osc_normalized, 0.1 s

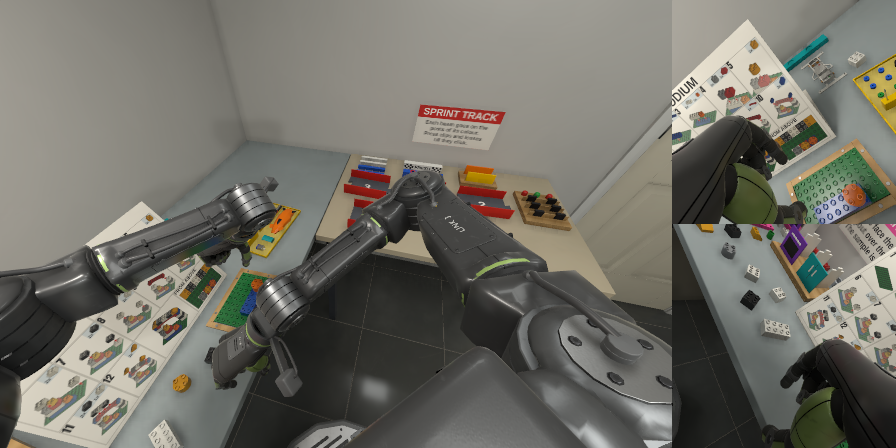R 299 37 886, -1 0 -100, 16 99 -1, 27, tips 15 18 124, 15 76 125, 7 44 74, -10 40 66, -21 39 59. L 521 -14 974, 1 -1 -100, -69 -72 0, 27, tips 15 -18 124, 15 -76 125, 6 -44 74, -10 -40 65, -22 -39 60. Base. Camera 95 -43 1438, 62 -36 -70, -50 -87 0

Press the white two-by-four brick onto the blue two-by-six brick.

[0.000, 0.060, 0.003, 0.000, 0.000, 0.000, 0.43, 0.000, 0.000, 0.000, 0.000, 0.000, 0.000, 0.000, 0.000, 0.000, 0.000, 0.000, 0.000, 0.000, 0.000, 0.000, -0.062, 0.131, 0.027, 0.000, 0.000, 0.000, 0.44, 0.000, 0.000, 0.000, 0.000, 0.000, 0.000, 0.000, 0.000, 0.000, 0.000, 0.000, 0.000, 0.000, 0.000, 0.000, 0.000, 0.000, 0.000]
